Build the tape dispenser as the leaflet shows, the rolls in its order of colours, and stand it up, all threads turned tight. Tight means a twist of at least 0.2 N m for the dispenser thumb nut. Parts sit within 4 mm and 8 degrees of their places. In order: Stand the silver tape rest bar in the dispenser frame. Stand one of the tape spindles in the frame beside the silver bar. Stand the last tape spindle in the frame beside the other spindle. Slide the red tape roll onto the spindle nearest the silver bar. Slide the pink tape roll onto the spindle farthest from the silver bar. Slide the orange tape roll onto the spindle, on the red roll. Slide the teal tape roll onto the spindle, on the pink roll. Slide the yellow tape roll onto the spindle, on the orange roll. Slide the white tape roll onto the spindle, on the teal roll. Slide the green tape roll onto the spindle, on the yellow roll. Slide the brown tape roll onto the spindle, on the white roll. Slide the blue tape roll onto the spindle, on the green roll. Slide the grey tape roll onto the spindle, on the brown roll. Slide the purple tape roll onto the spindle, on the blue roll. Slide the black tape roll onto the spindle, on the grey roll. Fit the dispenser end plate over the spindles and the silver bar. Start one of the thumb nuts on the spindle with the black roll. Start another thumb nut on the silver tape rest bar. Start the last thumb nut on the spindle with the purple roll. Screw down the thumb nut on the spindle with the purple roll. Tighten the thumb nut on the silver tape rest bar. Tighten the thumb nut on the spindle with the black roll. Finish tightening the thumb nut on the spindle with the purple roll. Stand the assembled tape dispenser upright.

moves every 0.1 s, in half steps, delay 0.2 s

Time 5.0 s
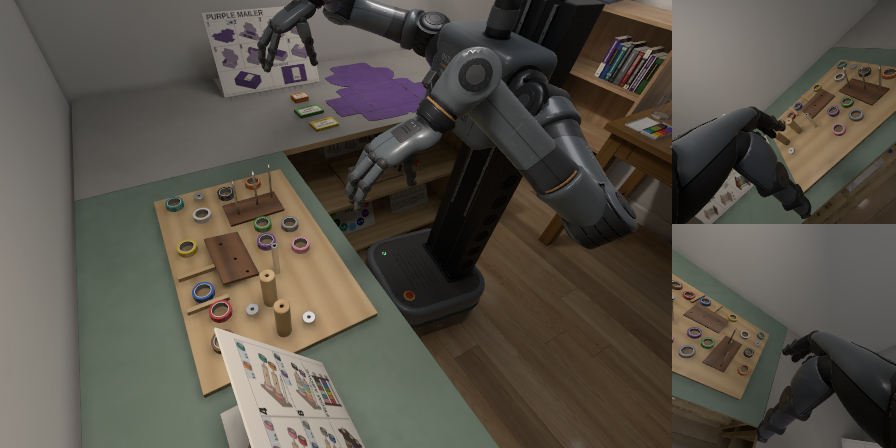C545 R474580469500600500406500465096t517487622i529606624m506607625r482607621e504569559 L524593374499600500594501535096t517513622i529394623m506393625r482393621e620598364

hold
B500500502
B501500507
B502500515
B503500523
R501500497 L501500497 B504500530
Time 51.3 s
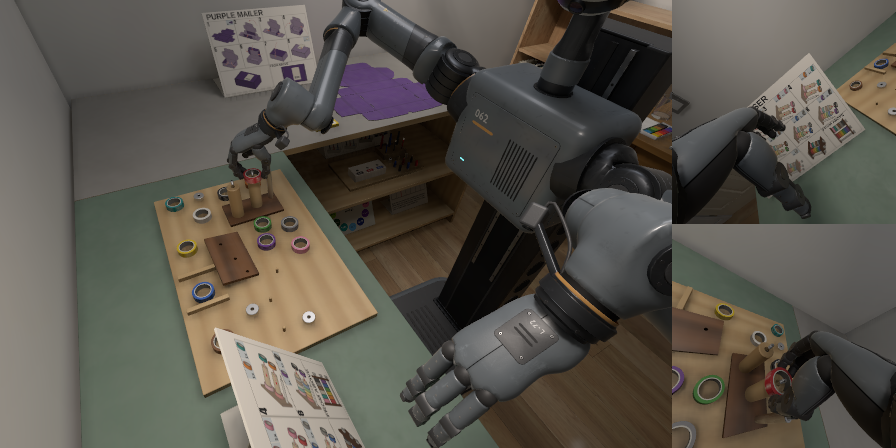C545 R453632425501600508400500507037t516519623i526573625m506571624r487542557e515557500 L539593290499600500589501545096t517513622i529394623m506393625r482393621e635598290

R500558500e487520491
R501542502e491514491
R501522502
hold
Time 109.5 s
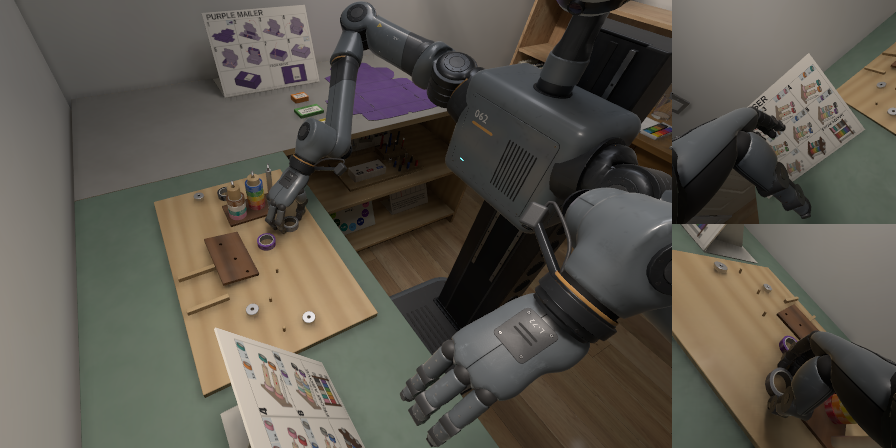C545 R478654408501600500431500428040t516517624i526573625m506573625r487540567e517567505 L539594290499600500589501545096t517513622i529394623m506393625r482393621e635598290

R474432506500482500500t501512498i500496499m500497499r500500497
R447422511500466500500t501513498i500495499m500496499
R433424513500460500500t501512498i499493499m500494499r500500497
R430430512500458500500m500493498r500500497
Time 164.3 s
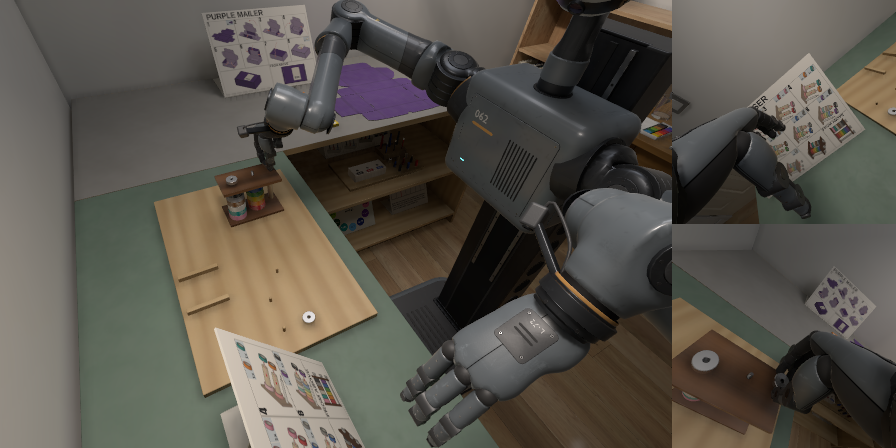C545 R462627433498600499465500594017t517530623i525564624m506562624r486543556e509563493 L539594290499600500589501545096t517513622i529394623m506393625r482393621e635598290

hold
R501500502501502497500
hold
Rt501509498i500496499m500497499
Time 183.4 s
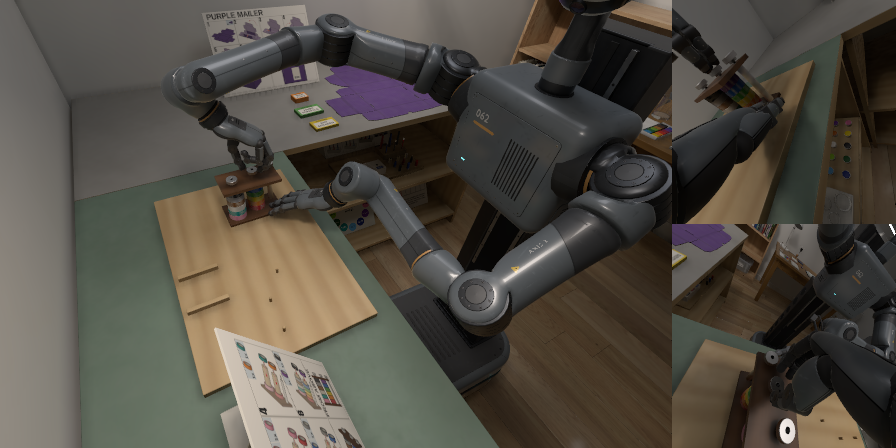C545 R453625425500600500599500512025t517526624i525568625m506568625r487540567e499565468 L489661416494600502594507467029t558397574i533359597m506344598r478356597e565620331

R498502501500504500500t500502500i500495500m500495500 L504522494m500525522
R498502501500506500500t500499500i500500499m500495500 L504522494m500526522
R497502499500510500500t501502500i500498500m500499500
R497502499500522500500t501508498i500496499m500498499r500500499 L504522494i500499500m500527523
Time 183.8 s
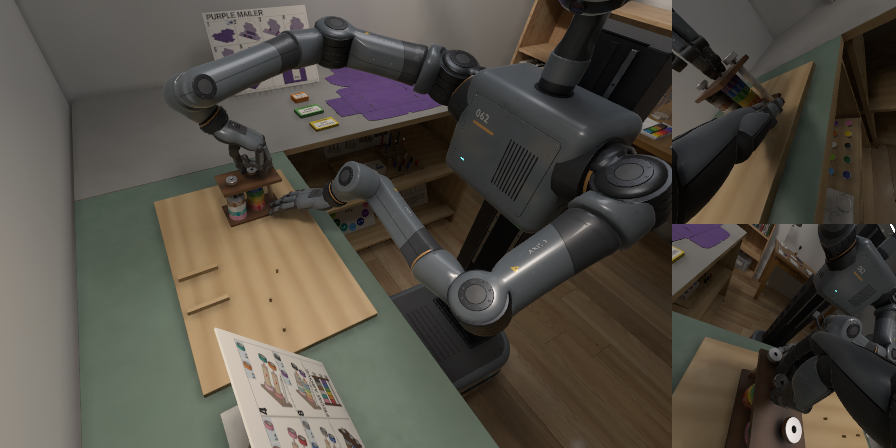C545 R453627425499600500600501510019t516528624i525564625m506563625r487540567e499567468 L489661416493600502594507467028t558397574i533359598m506345599r478356597e565620331

R496502500500542500500t501512497i499494499m500497498r500500497
R498502501500568500500m500496498e511488541 Li500499499m500527523
R498502501500592500500t502511497i499493498m500495498r500500497 L504522494i500498498
R498502501499606498500t503512497r500500497 Lm500528522
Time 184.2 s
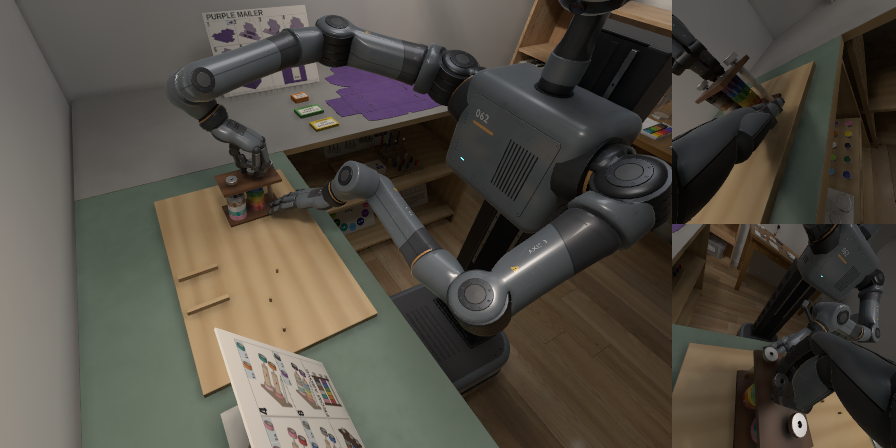C545 R453627425499600501599501485017t516529624i525564625m506562625r487540565e500567471 L489661416493600502594507467028t558397574i533358598m506346600r478356597e565619331

R498502501497610499500t503514496i499492497m500494497r500500497e541480591 Li500499499m500527522
R497502499498610501500i499492498r500500497
R499502498498606501500r500500497 L506522495m500527521
R499500498498598501500m500495498e558474572
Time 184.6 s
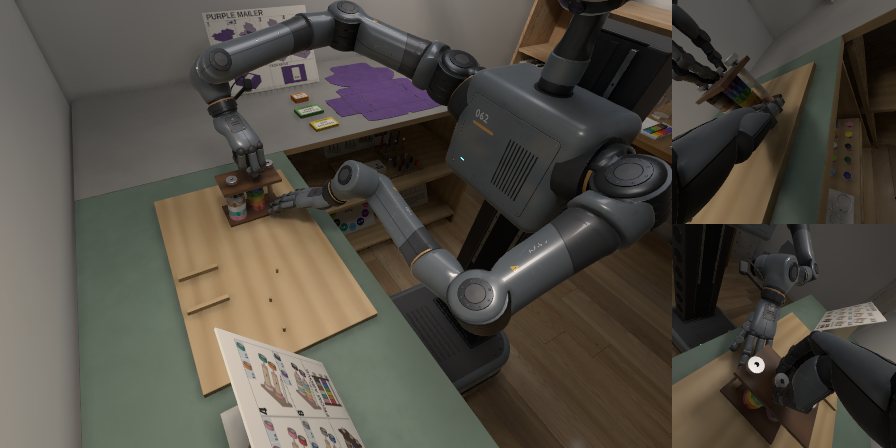C545 R453627425500600501558501419017t516530623i525564625m506562624r487540561e506563487 L489660416493600502594507467028t558397574i533357596m506347601r478356597e565619331

R497502499498586501500r500501498
R497502499498574501500
R499502498498566501500
R497502499500560500500r500501499 L505524493
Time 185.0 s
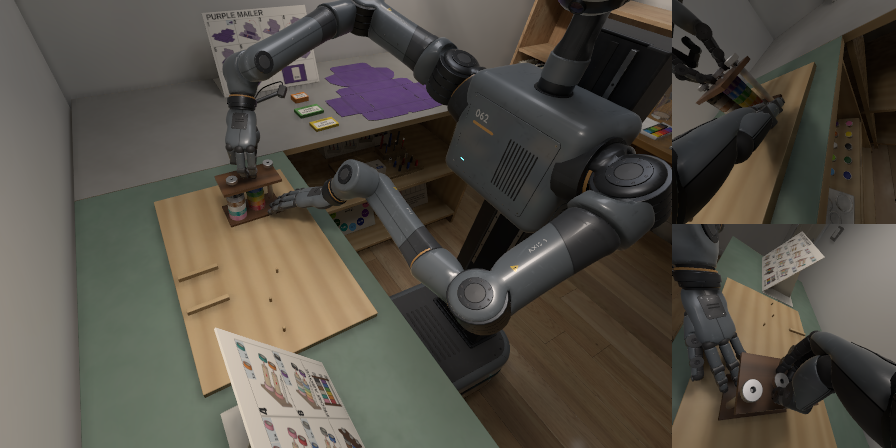C545 R453627425500600501492501400016t516530623i525564625m506561624r487541558e517558502 L489660417494600502594507467028t558397574i533357596m506348602r478356597e565619331

R497502499500556500500
R497502499500556500500 Lm500525520
R496502497498558501500r500501499 L505522493
R496502497498562501500
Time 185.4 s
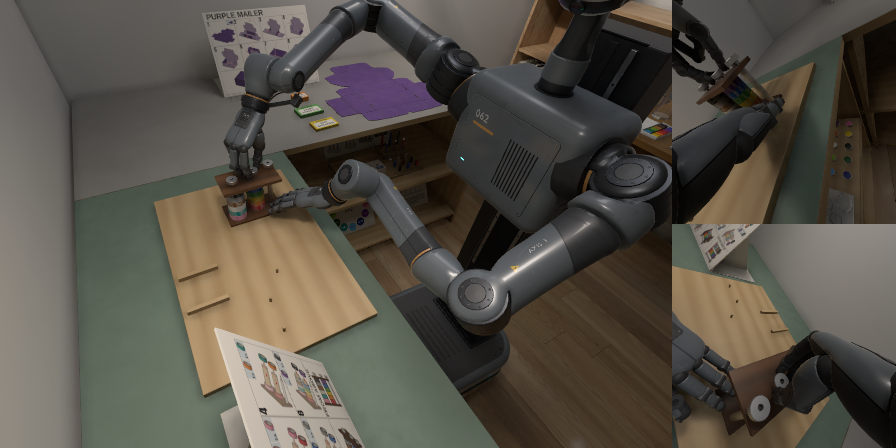C545 R453627425500600501449501414016t516529623i525564625m506561624r487542557e524557508 L489660416494600502594507467028t558397574i533357596m506348602r478356597e565619331

R497502499500568500500 Lm500525519
R496502497500576500500e488500488 Lm500524519
R496502497500584500500
R496502497500592500500
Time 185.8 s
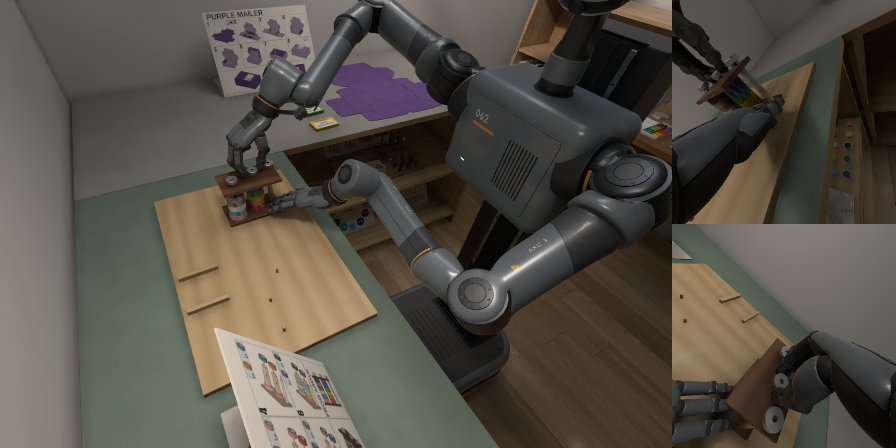C545 R454627425500600500414500448017t516529623i525563625m506561624r486543556e525558510 L489660416494600502594506467028t558397574i533357596m506348602r478356597e565619331

R495502498500604500500e450494444
R495502498502610499500 Lm500523518
R495502498502612499500
R496502500502610499500e446496413 Lm500522518
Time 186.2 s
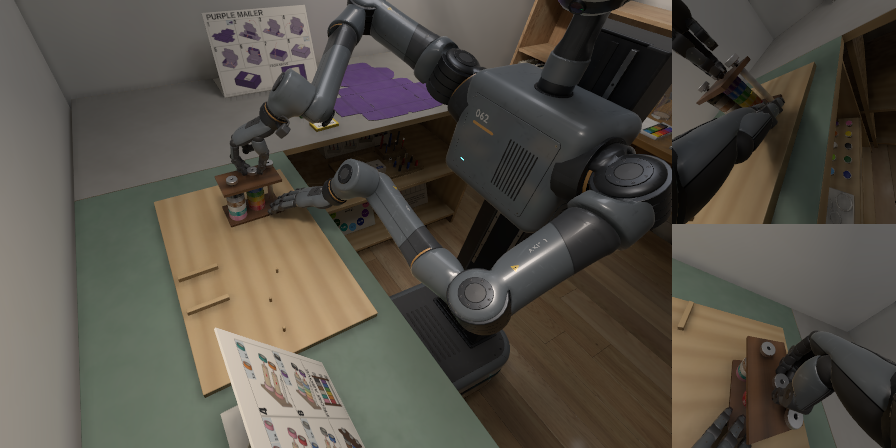C545 R453627425500600499402500519017t516529623i525563625m506561624r486543556e518557503 L489660416494600502594506467028t558397574i533357596m506348603r478356597e565619331

R496502500504608498500
R496502500504604498500
R496502500502602499500e471504423 Lm500521518
R496502500502584499500e481496436
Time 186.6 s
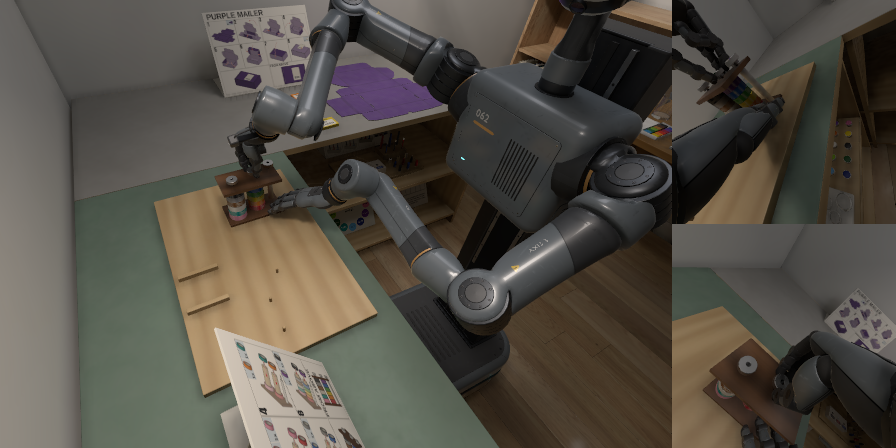C545 R453627425499600499447500585017t515529623i525563625m506561624r486543556e507556485 L489660416494600502594506467028t558397574i533357596m506348602r478356597e565619331

R496500500501544497500
hold
Lm500522518
hold
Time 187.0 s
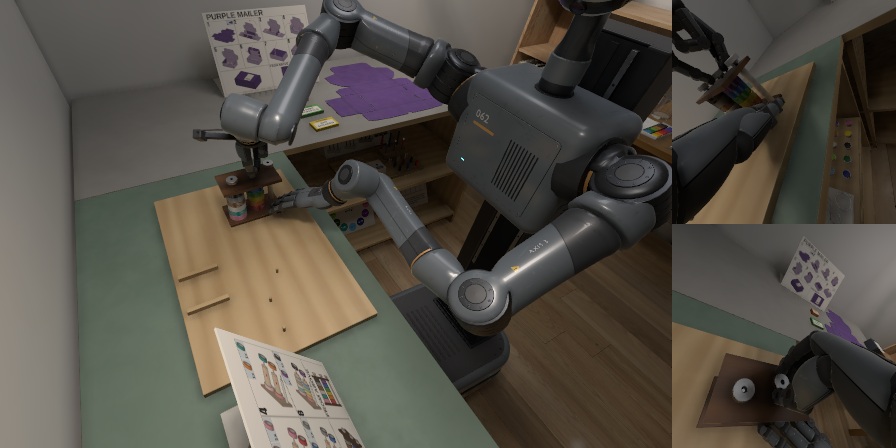C545 R453627425499600500492500600017t515529623i525563625m506561624r486543556e502557473 L489660416494600502594506467028t558397574i533357596m506347602r478356597e565619331

Rt503508498i500496499m500498499
R496498500499498498500t500501500i500499500m500499500e503488496 Lm500521517
R496494500499492498500t500499500i500501500m500501500e505480497
R497488499500484500500t500499500i500502500m500502500e508478503 Lm500520517
R497486499500468500500t500499500i500502500m500502500
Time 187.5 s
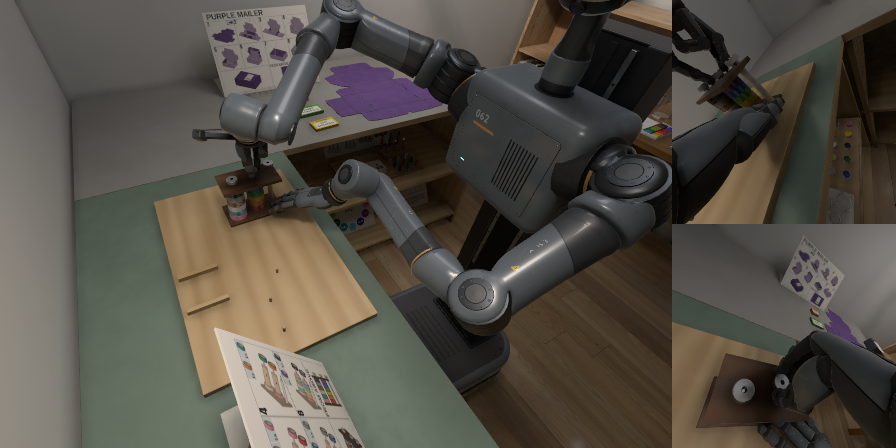C545 R453627425499600500491500600018t515528624i525563625m506562624r486543556e503556473 L489660416494600502594506467028t558397574i533357596m506348602r478356597e565619331

R500490500499442498500t500498500i500503500m500503500
R498494501501418497500t501496500i501506500m500506500r500499504 Lm500520517
R498498501500402500500t502497500r500498506 Lm500520517
R499502498500394500500i500503500m500504500r500498508
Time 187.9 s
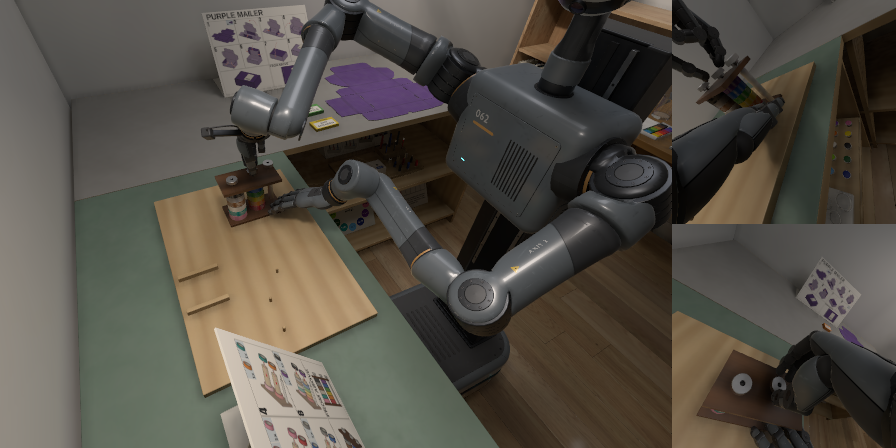C545 R453624425499600500465500594022t515526624i525565625m506564624r486543556e505552478 L489660416494600502594506467028t558397574i533357596m506348602r478356597e565619331

R500502500500390500500t501500500
R498502501499390498500r500500504
R498502501499390498500 Lm500519517
R497502499497392499500
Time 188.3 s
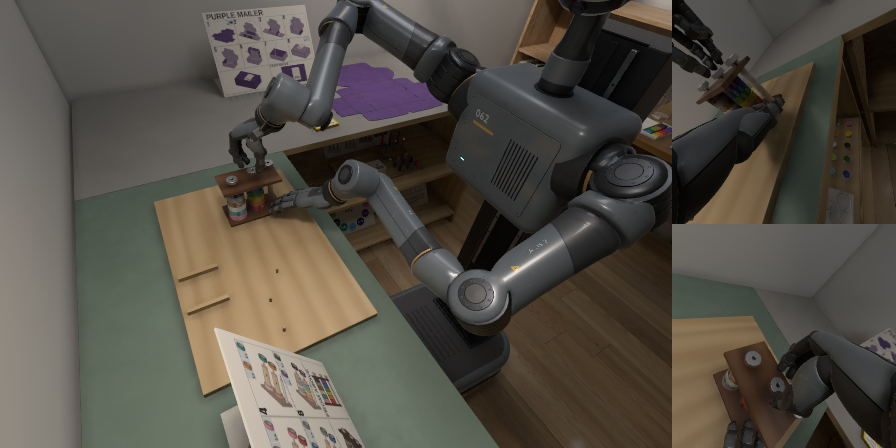C545 R453623424500600501409499542030t516523624i526570625m506570624r487540564e513554495 L489660416494600502594506467028t558397574i533357596m506348602r478356597e565619331

R497502499497400499500r500500501
R498502501497408499500 Lm500519517
R496502502497416499500
R494502501497424499500e504488498
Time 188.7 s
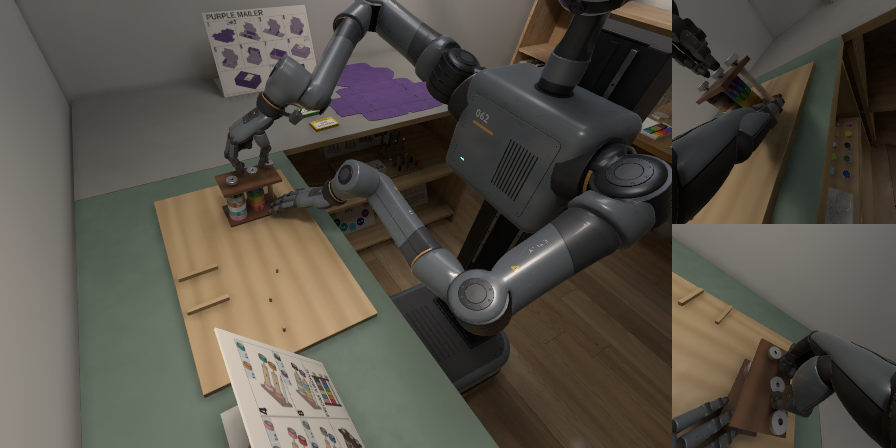C545 R454623424500600501407501463030t516523624i526570625m506570624r487541566e524556509 L489660416494600502594506467028t558397574i533357596m506347602r478356597e565619331

R496500500500428500500
R496500500500426500500 Lm500520517
R496502500499426498500
R497502499499424498500e463514471 Lm500520516
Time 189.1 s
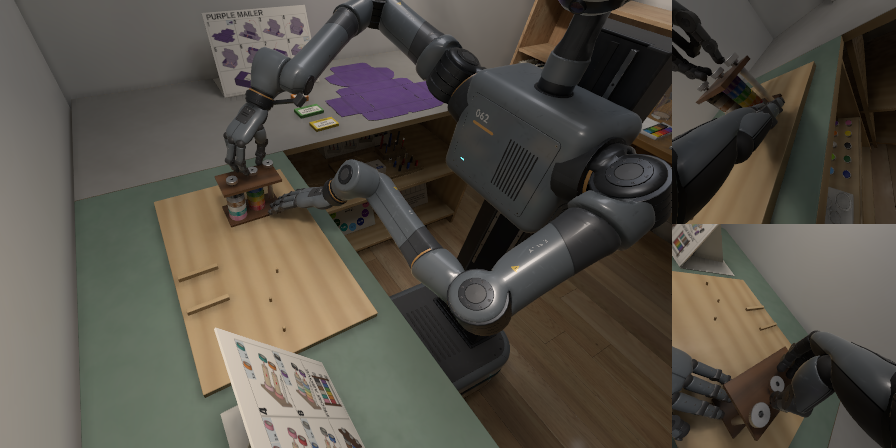C545 R454623425499600501444501417030t516523624i526570625m506570624r487540567e525555509 L489660416494600502594506467028t558397574i533357596m506347602r478356597e565619331

R499502498501410497500 Lm500519516
R497502499501396497500
R496500497499390498500 Lm500520517
R499502498501390497500
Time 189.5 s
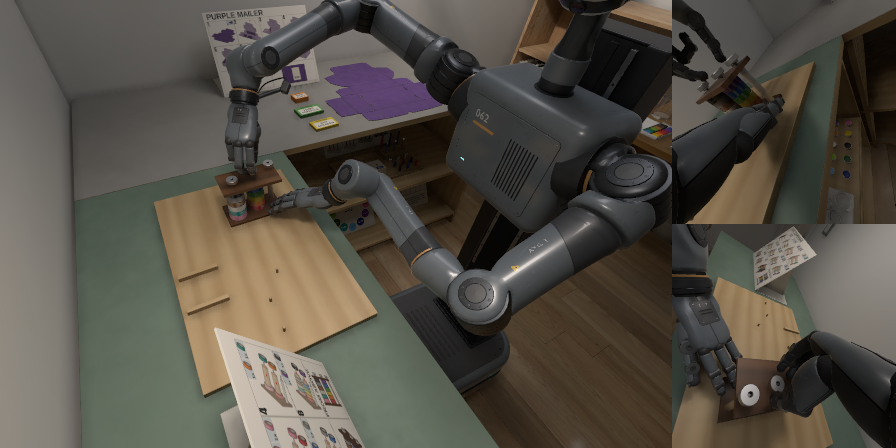C545 R453624425499600501502501400030t516523624i526570625m506570624r487540567e518557502 L489660416494600502594506467028t558397574i533357596m506348602r478356597e565619331

R500502500502388499500e448520408
R498504501502390499500
R498504501504390498500e465514406
R498508501504394498500
